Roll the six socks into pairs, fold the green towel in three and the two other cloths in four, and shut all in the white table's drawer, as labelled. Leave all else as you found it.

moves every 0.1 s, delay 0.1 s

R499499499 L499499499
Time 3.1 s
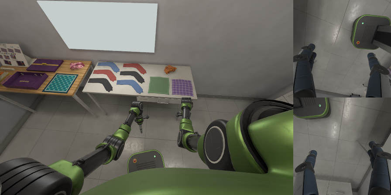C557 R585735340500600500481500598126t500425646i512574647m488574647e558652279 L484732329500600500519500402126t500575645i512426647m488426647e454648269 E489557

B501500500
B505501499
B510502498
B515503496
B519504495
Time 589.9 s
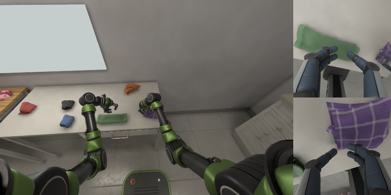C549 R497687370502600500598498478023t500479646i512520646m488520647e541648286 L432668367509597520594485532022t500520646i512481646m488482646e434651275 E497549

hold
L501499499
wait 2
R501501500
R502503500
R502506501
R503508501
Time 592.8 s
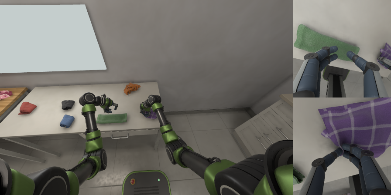C549 R498694372502600500598498478000t500493647i512508647m488507648e541648286 L432668367509597520594485532022t500520646i512481646m488482646e434651275 E497549

Ri500493499
Ri500493499
Rt500504499i500497499m500497499
Rt500508497i500495497m500495498
Rt500510495i500494496m500493497
Rt500510496
Rt500509496
hold
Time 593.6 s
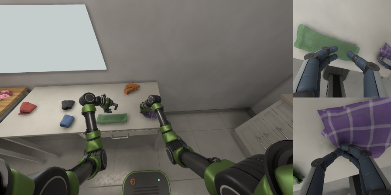C549 R498694372502600500598498478000t500493645i512506647m488507646e541648286 L432668367509597520594485532022t500520646i512481646m488482646e434651275 E497549

hold
R501497499t500512494i500491496m500491496
R501493499t500513494i500489496m500490496
R501488499t500513494
R501483499i500489495
R501481499500500502500t500513494
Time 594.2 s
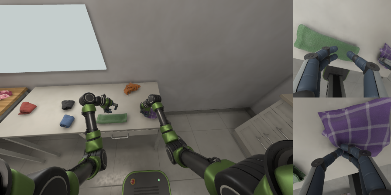C549 R498692371502600500598498478000t500494645i512505647m488506646e541648286 L432668367509598520594485532022t500520646i512481646m488482646e434651275 E497549

R502480499501500503500
R503480500501500505500
R504481500501500506500
R504484500501500507500
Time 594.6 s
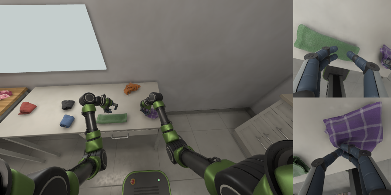C549 R498684372497600501598503478000t500494645i512505647m488506646e542648286 L432668367509597520594485532022t500520646i512481646m488482646e434651275 E497549

R503489500501500505500
R502494500
hold
R501498499500500501500
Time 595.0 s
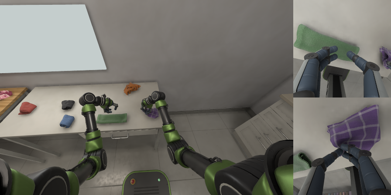C549 R499682372493600502597507478000t500494645i512505647m488506646e543648286 L432668367509597520594485532022t500520646i512481646m488482646e434651275 E497549

hold
hold
hold
R496502499500500498500
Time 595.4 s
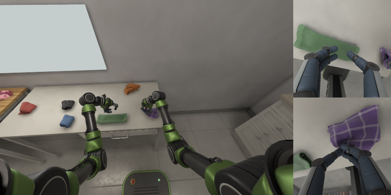C549 R499682372492600502597508478000t500494645i512505647m488506646e543648286 L432668367509597520594485532022t500520646i512481646m488482646e434651275 E497549

R492505499500500496500
R486508499499500494500
R483509499499500494500
R479508499499500495500
